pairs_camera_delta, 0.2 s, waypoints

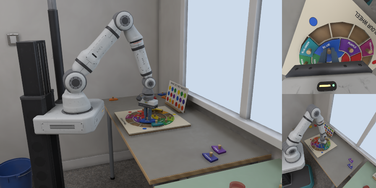R 41 146 1494, -2 96 28, -83 -18 53, 13. Base. Camera 575, -2 -96 -26

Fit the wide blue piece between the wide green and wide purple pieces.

position x=+1 y=+11 z=+2 rotation rx=+1.2 ry=-0.4 rz=+1.4 grip=-13 | base forward=+0 left=+0 turn_left=+0.0
